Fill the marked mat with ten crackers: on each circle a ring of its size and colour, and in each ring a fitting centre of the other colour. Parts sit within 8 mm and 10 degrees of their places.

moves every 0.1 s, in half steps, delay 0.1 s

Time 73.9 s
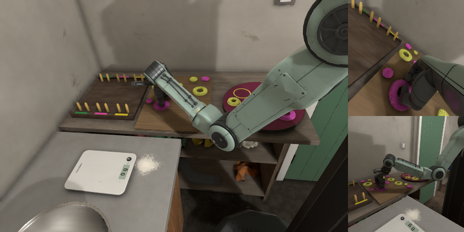C541 R473657458500600500514500599007t522537629i524573631m508553589r487548580e531621367

Rt500506498i501494498
Rm500500496r500500496
Rt501504499i501496499m500500496r500500497
Rt500502499i500498499m500500496r500500497
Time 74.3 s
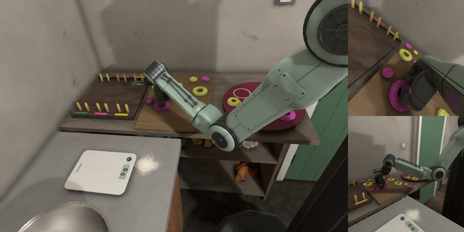C541 R473657458500600500514500599006t522537629i524572630m508552585r487548576e531621367

Rm500500496r500501497
R500496500m500501498
R500488500r500502499
R504472499
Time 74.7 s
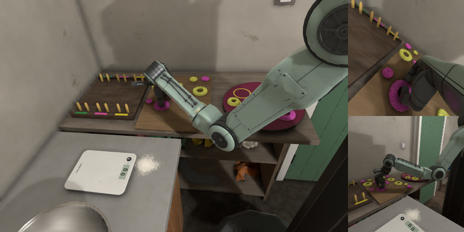C541 R473657458500600500514500599007t522537629i524572631m508552580r487549572e531621367

R514456500
R539452497
R571458494t500503499i500497499
R595470492r500500499
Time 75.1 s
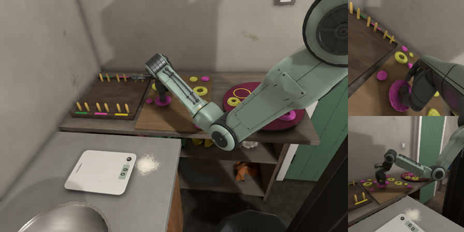C541 R477648457500600501514499599007t522537629i524572630m508553580r487550572e533622367

R606484491t501504498i501496498m500500498r500500498
R608494490t501505498m500501497r500501497
R608498490i501495498
R609500492t501506497i501495497m500501498r500501498
